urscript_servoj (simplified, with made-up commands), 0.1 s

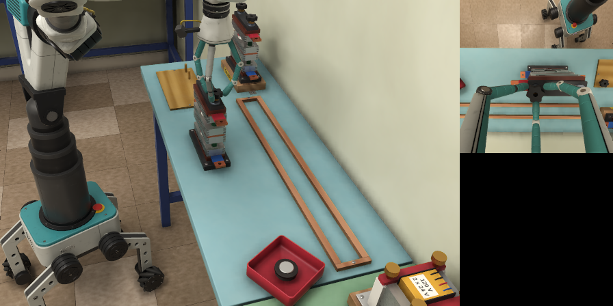R joints 39 135 -35 118 -55 78 138, 299 -462 216, 0 0 -100, 76 65 0, 37, tips 0 -25 199, 20 12 199, -23 12 200. Torso joints 249. Camera -305 -1292 828, 49 62 -61, 80 -60 4
servoj([0.6835, 2.3522, -0.6189, 2.0660, -0.9601, 1.3528, 2.4095])
rq_move(202)
set_thumb([0.000, -0.025, 0.199])
set_index([0.020, 0.012, 0.199])
set_middle([-0.023, 0.012, 0.200])
set_torso([0.249])

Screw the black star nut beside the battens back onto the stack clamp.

servoj([0.7890, 2.2224, -0.5944, 2.0539, -1.0549, 1.4861, 1.8227])
rq_move(189)
set_thumb([0.000, -0.029, 0.199])
set_index([0.025, 0.015, 0.199])
set_middle([-0.026, 0.015, 0.200])
